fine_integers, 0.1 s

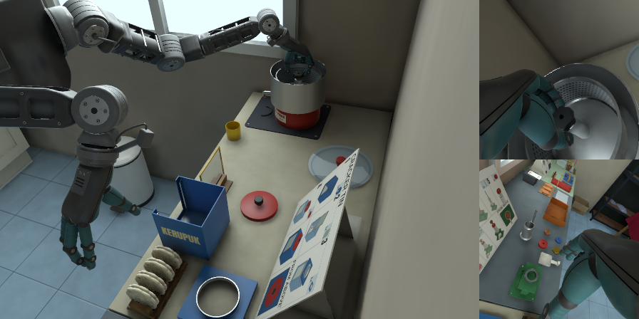R 628 29 394, 5 11 -99, 35 -93 -8, 96, tips 15 -12 123, 21 106 124, 4 106 125, -13 107 122. L 205 880 201, -1 0 -100, -58 -82 0, 43, tips 16 -18 125, 24 -76 125, 7 -75 125, -10 -42 59. Camera 1111 -12 920, -62 41 -67, 60 79 -7
62818,2859,39443,-29940,-5336,-1067,9600,1493,-1204,12306,2112,10565,12424,394,10633,12532,-1255,10668,12163,20503,88042,20140,29923,-9486,-70,4277,1577,-1773,12454,2419,-7620,12536,668,-7480,12508,-1041,-4185,5897

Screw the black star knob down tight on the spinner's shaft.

62863,2904,39467,-29935,-5329,-1078,9600,1492,-1200,12307,2113,10562,12425,393,10631,12533,-1256,10666,12164,20663,87991,20140,31312,-2791,46,4336,1511,-1740,12450,2319,-7620,12536,666,-7564,12505,-1040,-4085,6397
